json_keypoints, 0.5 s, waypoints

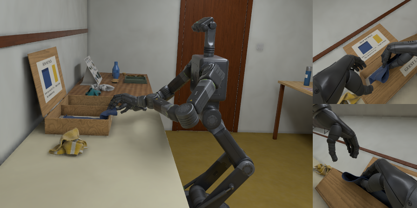R 569 9 943, 70 59 -41, 31 26 91, 0, tips 15 38 124, 21 53 126, 3 50 126, -12 47 122, -27 49 110. L 530 99 977, 66 -26 -70, -66 24 -71, 60, tips 15 -9 124, 21 -84 125, 4 -84 125, -13 -85 122, -28 -87 109. Base. Camera 448 1896 1447, -8 -97 -24, -100 7 5
{"right": {"points": [484.9, -62.0, 991.6, 565.5, 6.1, 933.5, 571.8, 11.3, 951.8], "thumb": [15.2, 37.6, 124.4], "index": [21.1, 52.5, 126.3], "middle": [2.6, 50.3, 125.9], "ring": [-12.4, 47.2, 121.7], "little": [-27.1, 49.0, 109.6]}, "left": {"points": [450.1, 129.9, 1061.4, 503.3, 108.6, 948.6, 556.1, 89.1, 1005.6], "thumb": [14.8, -9.1, 124.1], "index": [20.8, -84.0, 125.2], "middle": [3.8, -84.3, 125.4], "ring": [-12.6, -84.8, 121.5], "little": [-27.6, -87.1, 108.9]}, "base": [0.0, 0.0, 0.000]}

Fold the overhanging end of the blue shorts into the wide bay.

{"right": {"points": [484.6, -61.9, 991.7, 565.3, 6.1, 933.6, 571.5, 11.3, 951.9], "thumb": [21.1, 80.0, 99.6], "index": [18.5, 24.8, 112.1], "middle": [5.4, 36.8, 118.0], "ring": [-12.3, 46.9, 121.6], "little": [-27.1, 48.9, 109.6]}, "left": {"points": [402.1, 135.7, 997.9, 485.0, 101.9, 908.4, 518.2, 88.7, 980.2], "thumb": [14.9, -9.2, 124.2], "index": [20.8, -83.7, 125.1], "middle": [3.9, -83.7, 125.5], "ring": [-12.6, -85.2, 121.5], "little": [-27.5, -86.9, 108.7]}, "base": [0.3, 0.0, 0.000]}
